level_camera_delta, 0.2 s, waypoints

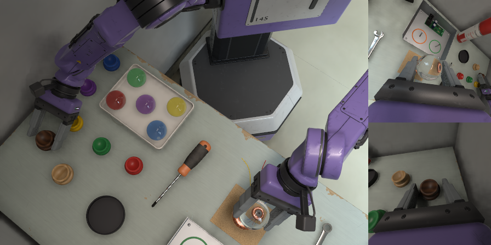R -344 953 265, -43 49 -76, -87 0 49, 62. L 136 808 66, -43 80 -41, -89 -31 33, 59. Camera 971, 0 95 31, 100 0 0

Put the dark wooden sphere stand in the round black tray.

R500500500500500500479 L500499500500500500490
